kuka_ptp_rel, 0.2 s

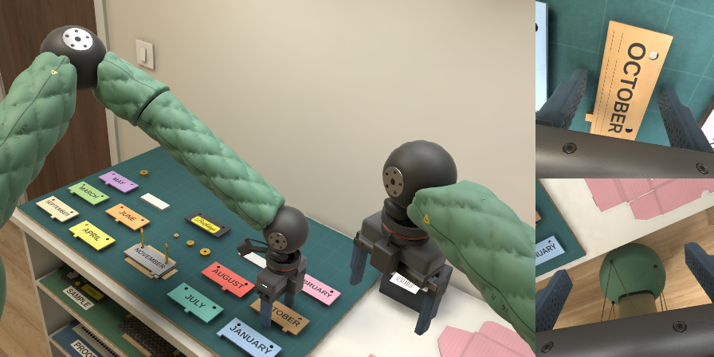R joints 107 39 -84 114 -71 100 -103, 651 -86 1091, 0 0 -100, 0 -100 0, 110. L joints -57 143 44 116 106 -58 -14, 691 176 830, 0 0 -100, 98 20 0, 70. Torso joints 525. Camera 144 -369 1606, 58 64 -51, 77 -64 6

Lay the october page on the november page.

L: PTP_REL {A1 0.00, A2 -0.02, A3 0.04, A4 -0.12, A5 0.15, A6 -0.09, A7 -0.16}
L: GRIP(46.0)
